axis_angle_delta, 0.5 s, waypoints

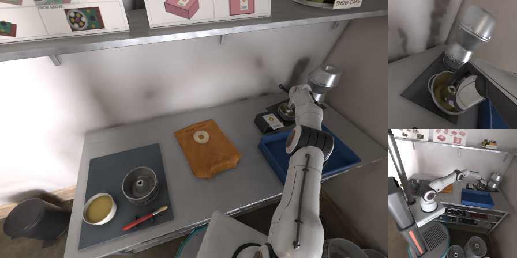R 973 -45 919, 16 7 -98, 81 -59 9, 26, tips 21 44 176, 34 91 177, 8 92 177, -15 61 79, -31 60 72. Base. Head 26 50. Camera 13 190 1646, 58 28 -77, 44 -90 0

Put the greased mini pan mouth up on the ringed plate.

position: 0.0 0.0 -1.3; rotation: -0.24 -0.97 0.04 0.2; gripper: 1.1; thumb: 0.1 2.1 -0.7; index: -0.1 -0.9 -0.3; middle: 0.0 -1.2 -0.5; ring: 0.1 0.0 0.0; little: 0.1 0.0 0.0
base: 0.0 0.0 0.0
